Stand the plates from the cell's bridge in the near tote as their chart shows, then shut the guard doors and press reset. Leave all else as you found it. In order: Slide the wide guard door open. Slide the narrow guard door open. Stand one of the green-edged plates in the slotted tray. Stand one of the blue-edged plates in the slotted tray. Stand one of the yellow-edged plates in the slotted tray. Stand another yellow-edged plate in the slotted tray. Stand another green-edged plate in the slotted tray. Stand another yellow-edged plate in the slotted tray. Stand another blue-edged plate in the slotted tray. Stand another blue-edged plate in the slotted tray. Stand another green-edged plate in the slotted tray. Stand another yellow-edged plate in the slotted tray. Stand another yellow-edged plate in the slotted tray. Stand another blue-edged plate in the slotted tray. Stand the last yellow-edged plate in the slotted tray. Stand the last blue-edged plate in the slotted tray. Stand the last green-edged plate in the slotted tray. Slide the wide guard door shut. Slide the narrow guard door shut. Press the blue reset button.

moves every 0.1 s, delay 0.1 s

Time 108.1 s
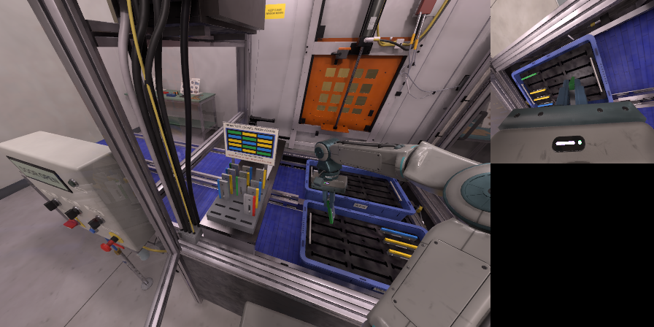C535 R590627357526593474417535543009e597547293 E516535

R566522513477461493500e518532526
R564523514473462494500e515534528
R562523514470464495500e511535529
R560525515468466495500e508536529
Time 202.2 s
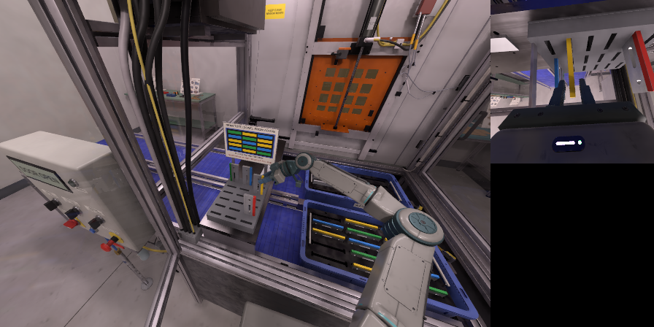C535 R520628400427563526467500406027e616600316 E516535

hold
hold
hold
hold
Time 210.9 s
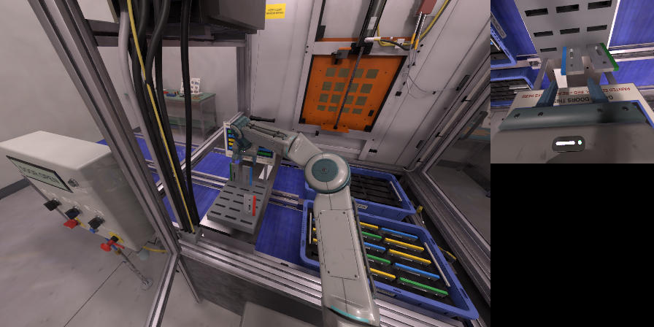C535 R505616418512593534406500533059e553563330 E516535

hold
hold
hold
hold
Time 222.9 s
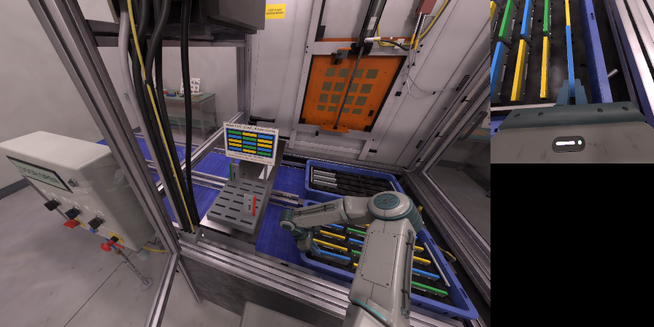C535 R586692345564574477467500406009e605591323 E516535

R502514499501500504500
R501509499501500503500
hold
hold
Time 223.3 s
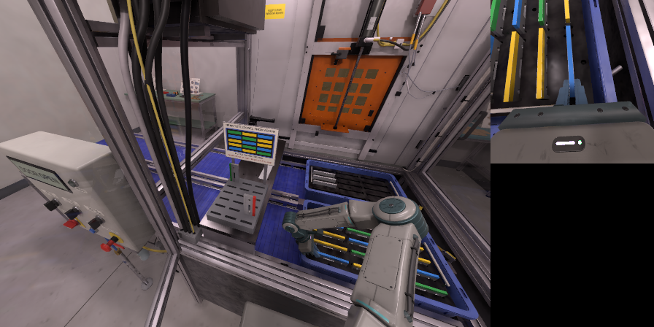C535 R586696345560578479467500406009e608594321 E516535

hold
R500501500500500500518
hold
hold
hold
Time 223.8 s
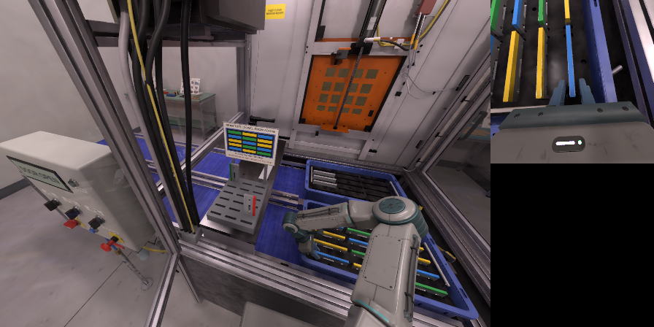C535 R586696345560577479467500406027e608594321 E516535

R499489501500501500500
R496469502501502501500
R491451508503506502500e500467487
R486443514506512505500e500466484
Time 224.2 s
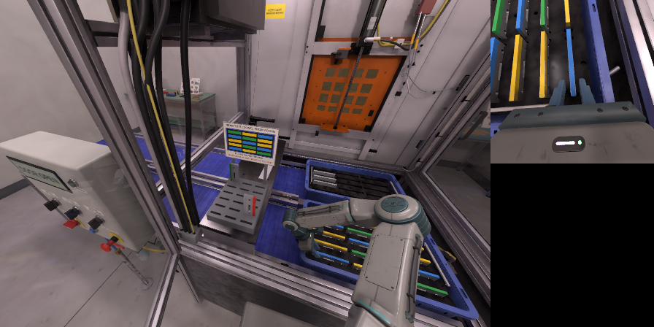C535 R585691345559578479466500406027e608590319 E516535

R482442521508517507500e498467484
R481442524509520507500e496471486
R479442526510521507500e494475489
R478443527510522508500e492476490
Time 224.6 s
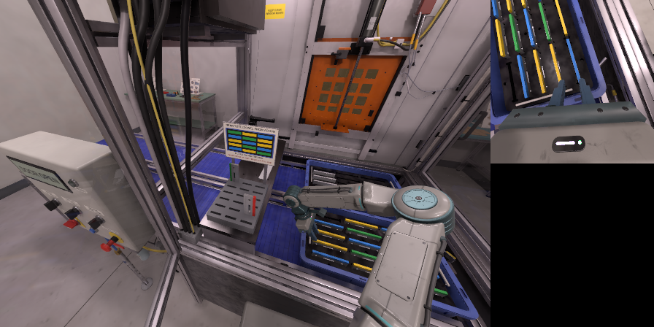C535 R579666353547585476446506416027e607576313 E516535

R477444528512522508505e490477492
R474446531514522507500e488479495
R470449534517523507509e485480497
R467452536519524507500e482481499
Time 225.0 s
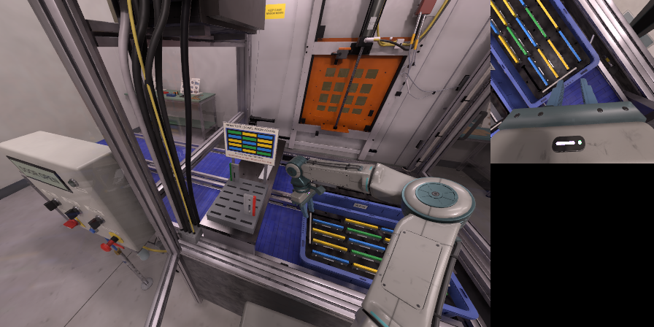C535 R569643365530593479422512439032e603566310 E516535

R465454538520524506509e480482500
R463457540521523505500e476483503
R459462541522523505507e473485506
R455467541521522505500e469488510
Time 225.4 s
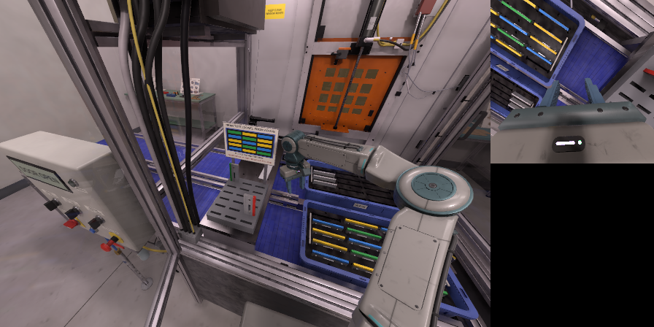C535 R554623381517598498405516474049e594558310 E516535

R451474540518519504503e465493516
R447482539515516504500e460499521
R444489538513514504500e457505525
R443495536511512503500e454511527
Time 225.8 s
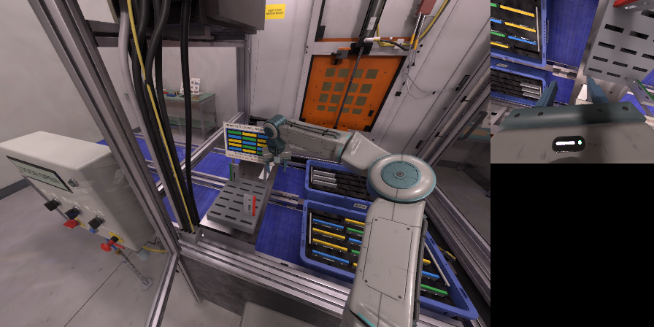C535 R534611398513597519401512507059e579555317 E516535

R442500535509510503500e450515527
R441503534508509503500e446519526
R441504533508508503500e444523524
R443506532507508503500
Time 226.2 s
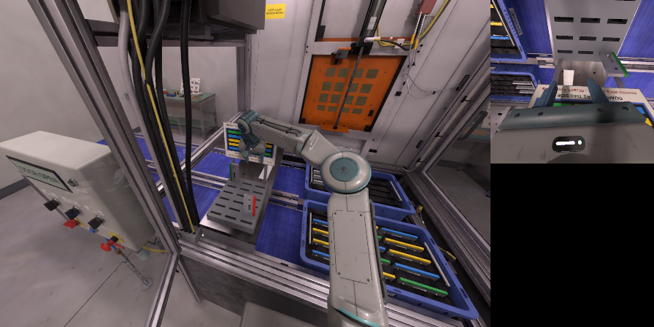C535 R507610415512594530403504526059e552564331 E516535

R452510526506506502500
R467515517504503500500
R482515509502501500500
R493510505
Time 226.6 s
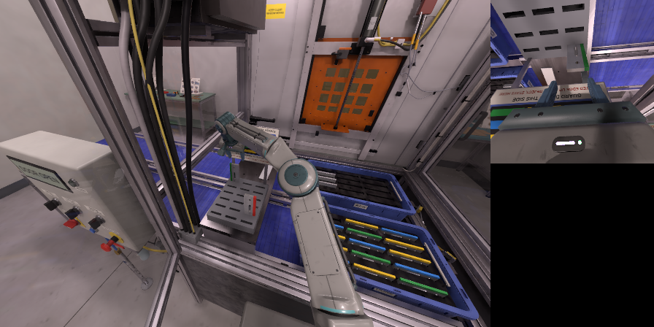C535 R490614423512593535406500533059e537571334 E516535

R498505502
hold
hold
hold
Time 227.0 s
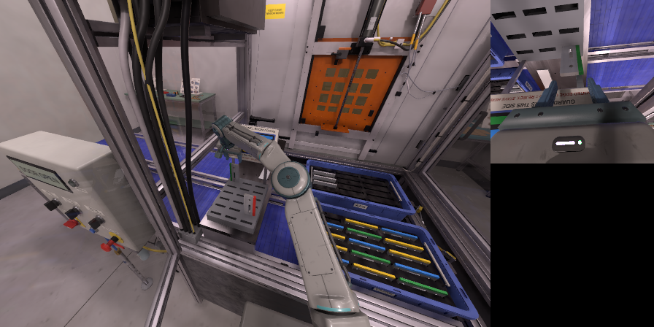C535 R488617425512593535406500533059e534574335 E516535

hold
hold
R500511500
R500523501
R501528502
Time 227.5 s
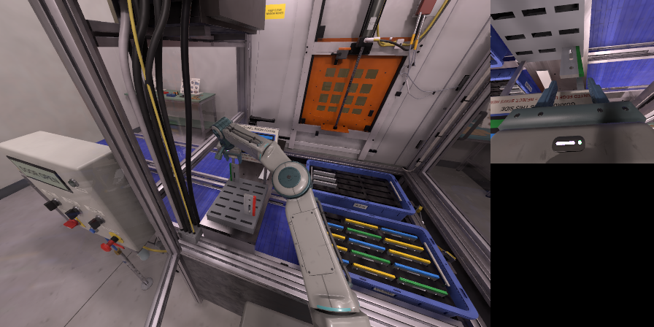C535 R487620425512593536406500533059e535574336 E516535

R502523501e508508505
R501513500
R500505500500500500460
R500500500500500500460
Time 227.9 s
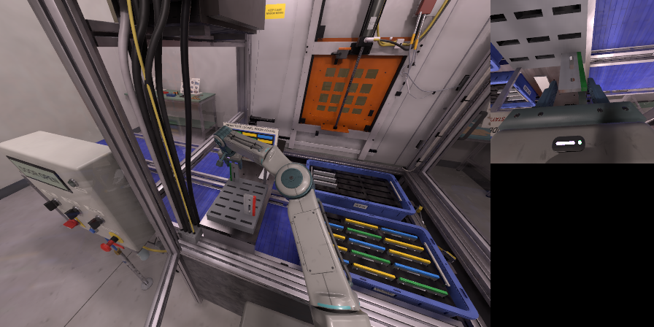C535 R488628425512593536406500533057e537577337 E516535

R500500499500500500490
R500500500500500500490
R500498500500500500490
R500488500
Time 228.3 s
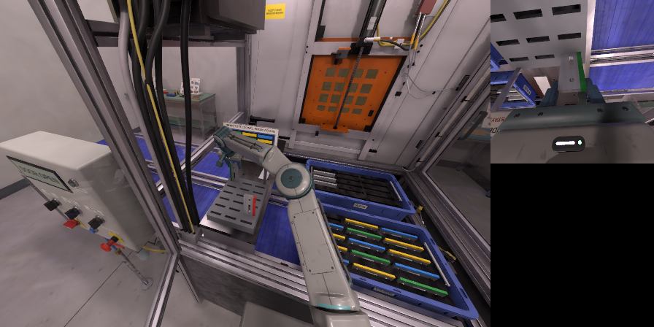C535 R488628425513593536406500533050e537577337 E516535

R500475499
R500464498
R499463497501500500500
R498478489505500501500
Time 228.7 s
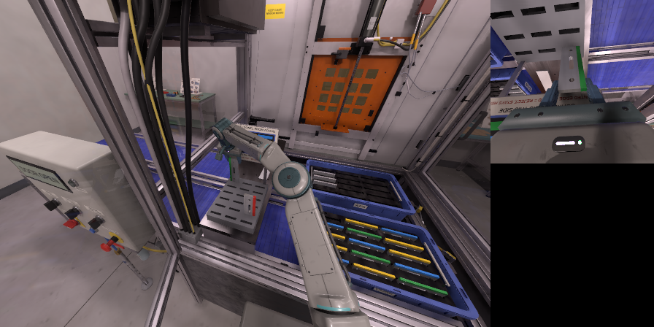C535 R488617425512593536406500533050e535574336 E516535

R497496479509500502500e534473489
R498506471511499502500e540471485
R496508468512499503500
R495508470510499502500
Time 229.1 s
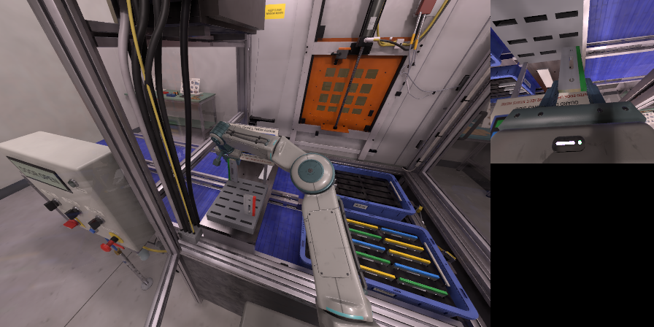C535 R486615416510587548406493532050e545564331 E516535

R497507476508500502500
R499507486504500501500
R499508495
R500506499500500500500
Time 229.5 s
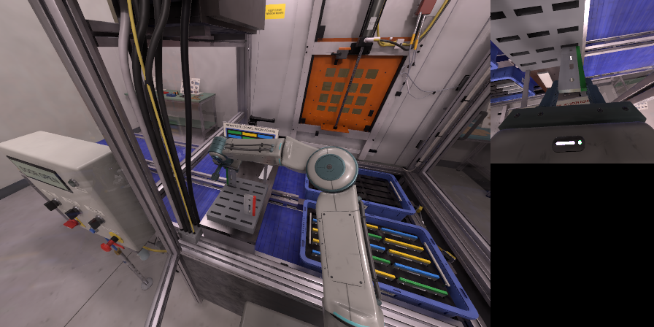C535 R485619407508582557406488531050e551555324 E516535

R500503499
R502503497
R503503496
R504503500495500500500
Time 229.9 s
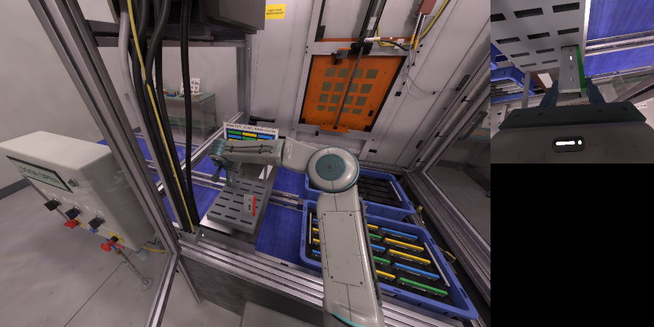C535 R485619406508581558406487530050e551555324 E516535

R503503507491500500500
R499504516487501498500
R495506519484501496500
R496506515488501496500
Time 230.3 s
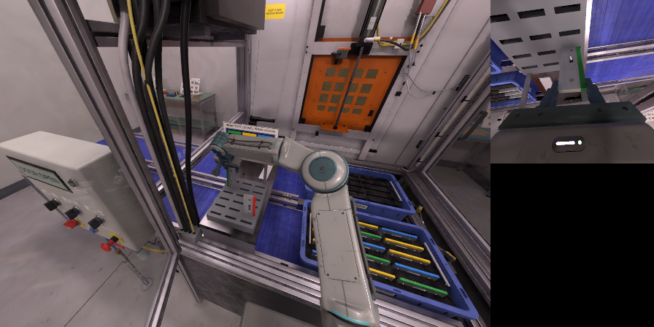C535 R485621411509589545406493533050e549559328 E516535

R498503506495500498500
hold
hold
hold
